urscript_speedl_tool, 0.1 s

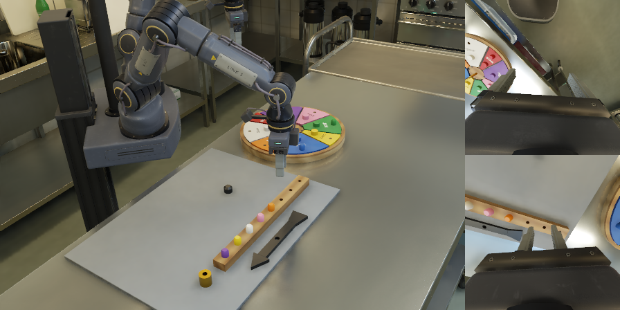R 86 718 1098, 0 100 0, 21 0 98, 35. L -23 588 1731, 0 100 0, -17 0 99, 110. Base. Camera 1666, -3 52 85, 100 6 0

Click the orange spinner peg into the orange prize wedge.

speedl(in_tool([0.027, -0.197, 0.041, 0.00, 0.00, 0.00]), a=5) # right
rq_move(175) # right
speedl(in_tool([0.000, 0.000, 0.000, 0.00, 0.00, 0.00]), a=5) # left
rq_move(0) # left
set_base([0.000, 0.000, 0.00])
